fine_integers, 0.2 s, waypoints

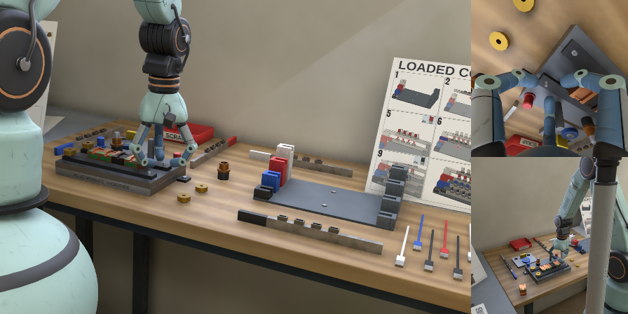R 382 -18 36, 1 0 -100, -12 99 0, 35, tips 0 -26 132, 22 13 132, -22 13 132. Base. Camera -483 -500 381, 89 34 -31, 37 -92 7
38197,-1850,3645,-1829,31287,2,3542,0,-2568,13216,2232,1293,13243,-2214,1297,13243,0,0,0

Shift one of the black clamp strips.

38200,-1849,2894,-1813,31355,45,3562,0,-2620,13243,2256,1331,13237,-2264,1331,13241,-32,-21,0
